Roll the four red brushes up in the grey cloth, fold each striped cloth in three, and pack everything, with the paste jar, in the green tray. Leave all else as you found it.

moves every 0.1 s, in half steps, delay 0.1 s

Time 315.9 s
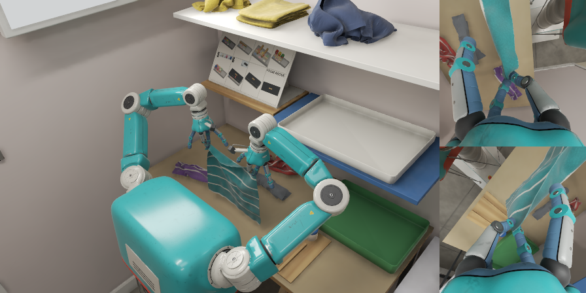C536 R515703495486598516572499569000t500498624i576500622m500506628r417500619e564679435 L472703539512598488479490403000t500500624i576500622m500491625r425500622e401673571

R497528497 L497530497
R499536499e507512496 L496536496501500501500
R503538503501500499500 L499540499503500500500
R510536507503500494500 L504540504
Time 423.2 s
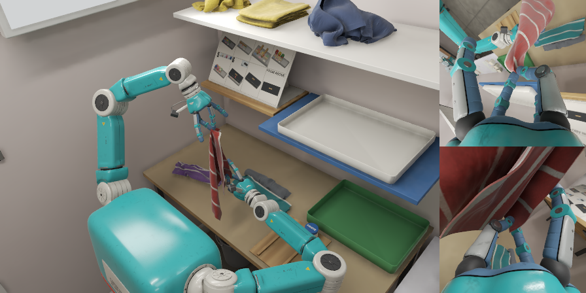C536 R492723515442493581581499558000t500495625i575500622m500503627r425500622e560728409 L483660506545587479427549548000t500517622i575500622m500505622r425500622e393643527

hold
hold
hold
hold
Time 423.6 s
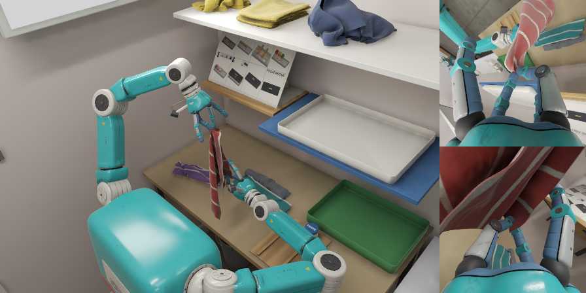C536 R492723515442493581581499558000t500495625i575500622m500503627r425500622e560728409 L483660506545587479427549548000t500517622i575500622m500505622r425500622e393643527

hold
hold
hold
hold
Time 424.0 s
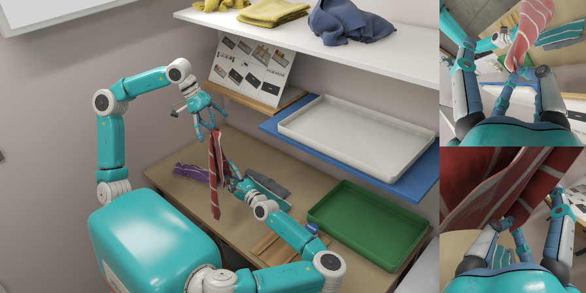C536 R492723515442493581581499558000t500495625i575500622m500503627r425500622e560728409 L483660506545587479427549548000t500517622i575500622m500505622r425500622e393643527

hold
hold
hold
hold
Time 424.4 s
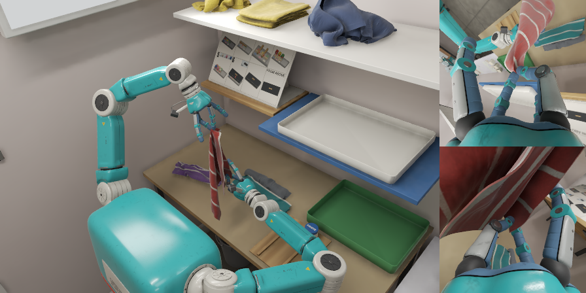C536 R492723515442493581581499558000t500495625i575500622m500503627r425500622e560728409 L483660506545587479427549548000t500517622i575500622m500505622r425500622e393643527

hold
hold
hold
hold
hold
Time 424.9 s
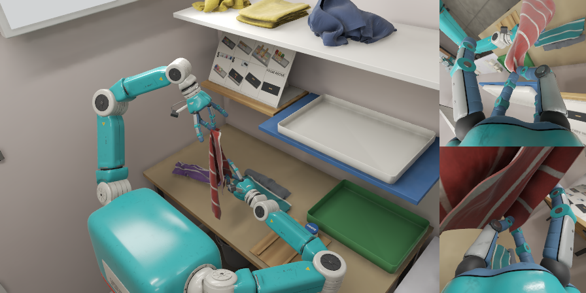C536 R492723515442493581581499558000t500495625i575500622m500503627r425500622e560728409 L483660506545587479427549548000t500517622i575500622m500505622r425500622e393643527

hold
hold
hold
hold
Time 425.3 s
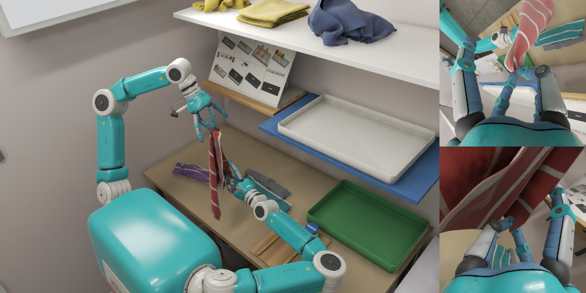C536 R492723515442493581581499558000t500495625i575500622m500503627r425500622e560728409 L483660506545587479427549548000t500517622i575500622m500505622r425500622e393643527

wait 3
R499496496497500497500 L496498501504508499500
R502496493496500496500 L493498501509516497500
R503494492496500496500 L491498503510520496500
R503496492494500497500 L491498503511520497500
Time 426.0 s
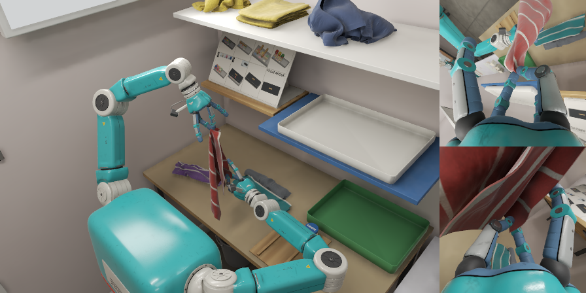C536 R493723514442495581581498558000t500495625i575500622m500503627r425500622e561723409 L482660506544587479432548555000t500517622i575500622m500505622r425500622e393643528

R503494492493500496500 L491500505511520497500
R502494490493498496500 L490500504511522497500
R502494487494498494500 L489500505511524497500
R504494487493500493500 L489500505513524496500
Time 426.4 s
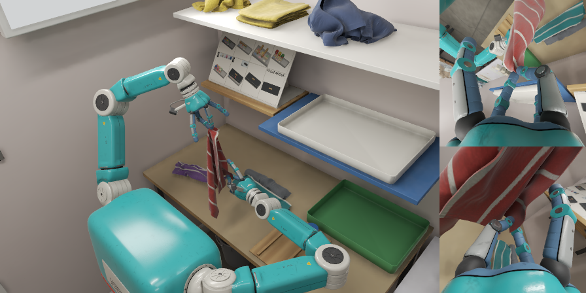C536 R494722512441501581581499559000t500495625i575500622m500503627r425500622e562717407 L481660507542588479443544570000t500517622i575500622m500505622r425500622e393645530

R504492487490500493500 L489500505513524496500
R503492486490500493500 L487500507513524496500
R503494486490498493500 L489502505511526497500
R503492486492498491500 L487502507511526497500
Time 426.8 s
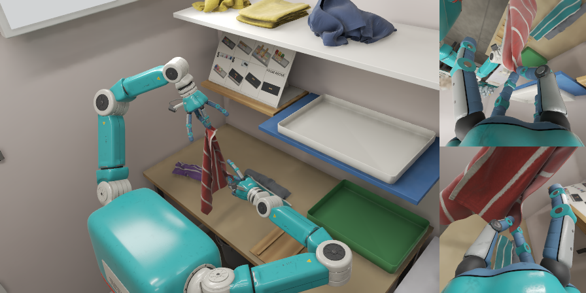C536 R495721509441509580581498559000t500495625i575500622m500503627r425500622e562709404 L478661509541589480458538583000t500517622i575500622m500505622r425500622e392646532

R506490486492500491500 L487504507513526496500
R505490485490500493500 L486504505513528496500
R502490484489498491500 L484504507514528497500
R503490486489498491500 L486504508514528497500
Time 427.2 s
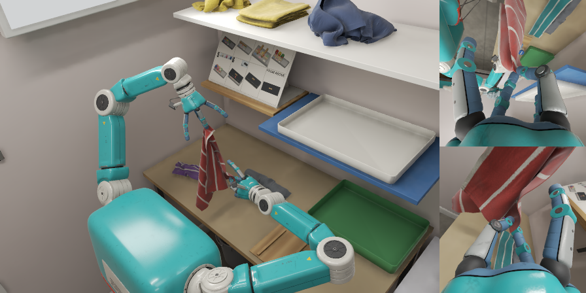C536 R496720506442519579580497560000t500495625i575500622m500503627r425500622e562702401 L476663511539590480477530593000t500517622i575500622m500505622r425500622e391648535

R505488485489498491500 L486506508511528497500
R503490483487498490500 L486506508511528497500
R503488483487500490500 L486506508513530496500
R503488483487500490500 L486508508513530496500
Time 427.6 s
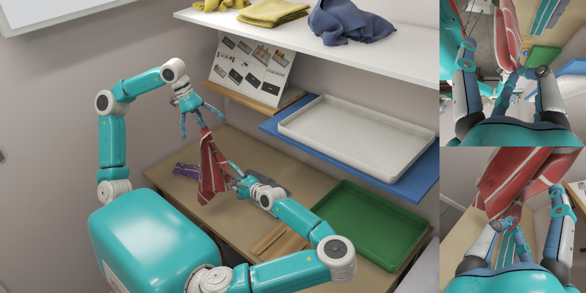C536 R497719503443530576579497561000t500495625i575500622m500503627r425500622e561696398 L473664513536591481499521598000t500517622i575500622m500505622r425500622e390650538

R503488483487498490500 L486508505514530497500
R505488485487498490500 L487510507513530499500
R505488485487498490500 L487510507511532497500
R502486484487498490500 L486510508513532496500
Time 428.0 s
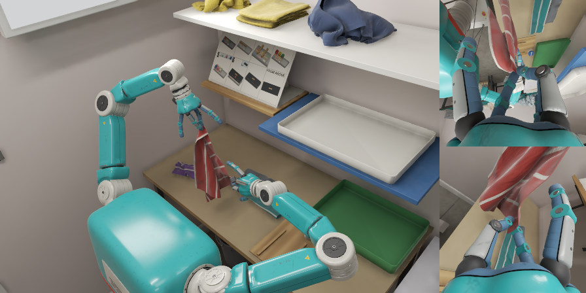C536 R498717499445541572579497562000t500494625i575500622m500503627r425500622e560691396 L470667515533592482522511597000t500517622i575500622m500505622r425500622e389652540

R502486484487498490500 L486512508513532496500
R502488484488500487500 L486512505511532497500
R502488484486500488500 L487514507511532497500
R502488484486498488500 L487514507511532497500
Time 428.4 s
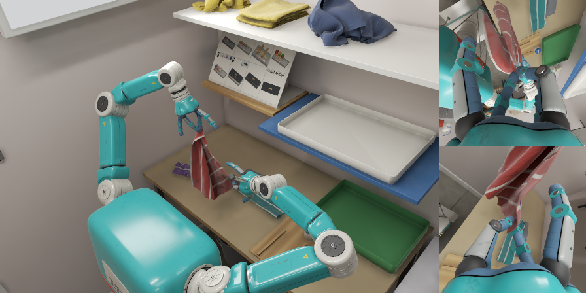C536 R499715496448553568578496563000t500494625i575500622m500503627r425500622e558686395 L467670516531593482545502589000t500517622i575500622m500505622r425500622e388655543

R502488484487498490500 L487514507511532497500e490508507
R502486484487498490500 L487514507511532497500
R499486484486498488500 L486514505511532497500
R499488484486498488500 L489516505511532497500
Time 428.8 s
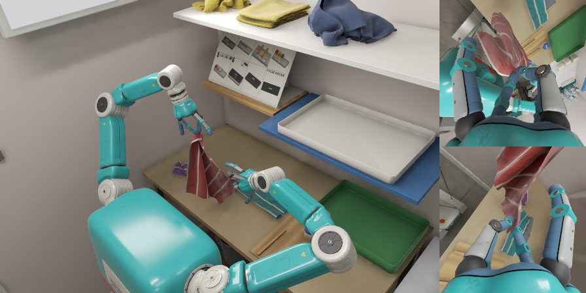C536 R500713493452563561577496564000t500494625i575500622m500503627r425500622e557682395 L465674518529594483566493575000t500517622i575500622m500506622r425500622e386657545

R500490486487500490500 L489518505510532499500
R500488486487500490500 L489518505510532499500
R499488487486498488500 L489518505510532496500
R499488487486498488500 L489518505510532496500
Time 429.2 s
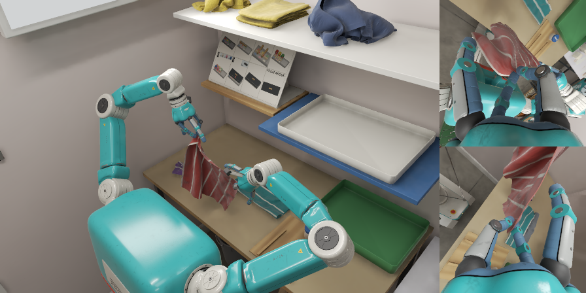C536 R500711490457573554576496565000t500494625i575500622m500503627r425500622e554677397 L462679520526595484582487556000t500517622i575500622m500506622r425500622e385660548

R499488487487498490500 L490518504509530497500
R499488487487498490500 L491518503510530499500
R499488487487500490500 L493518504510532499500
R499488487487500490500 L491518505507532499500
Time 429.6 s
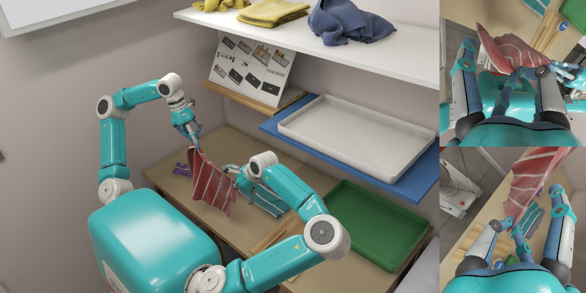C536 R500709487463581546575497566000t500494625i575500622m500503627r425500622e552673399 L460683521524596485592482534000t500517622i575500622m500506622r425500622e385663550

R497488489489498491500e486478508 L490520504507532499500
R496490490489498491500 L491520503509530497500
R496490490490500490500 L491518503507530499500e493508504
R499490490490500490500 L493518501507530499500
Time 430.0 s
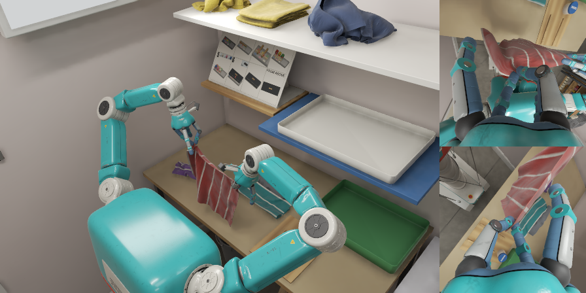C536 R500707484469587538574497567000t500494625i575500622m500503627r425500622e549669400 L459688522521597485597480510000t500517622i575500622m500506622r425500622e383665551

R499490490489498491500 L493518501507530499500
R496490490489498491500 L494518503507530499500
R496488493490498493500 L494518503507528499500
R496490493490500493500 L494516500506528497500
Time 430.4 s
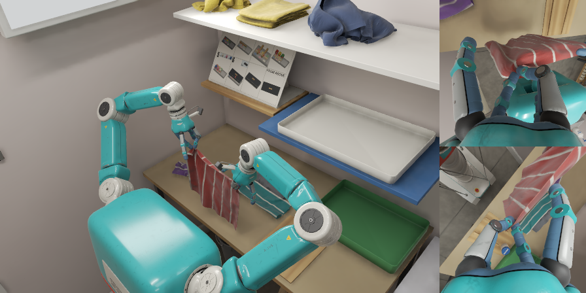C536 R500706482474592531574498568000t500494625i575500622m500503627r425500622e547667403 L458693523518597486597480486000t500517622i575500622m500506622r425500622e383667553

R496492493490500493500 L494516500506528497500
R496490493492498491500 L496516501506526500500
R496492493492498491500 L496514501506526500500
R496492493492500494500 L497514500504526499500
